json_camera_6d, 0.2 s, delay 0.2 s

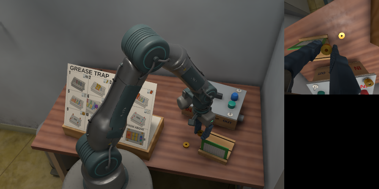R 242 156 1311, 6 69 72, -58 -56 59, 27. Base. Camera 1197, -6 -69 -72
{"arm": {"position": [0.242, 0.156, 1.311], "rotation": [-0.810, 0.456, -0.369, -0.583, -0.561, 0.588], "gripper": 0.027}, "base": [0.000, 0.000, 0.000]}

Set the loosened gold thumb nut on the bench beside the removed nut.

{"arm": {"position": [0.189, 0.234, 1.337], "rotation": [-0.991, 0.131, -0.038, -0.121, -0.709, 0.695], "gripper": 0.023}, "base": [0.000, 0.000, 0.000]}
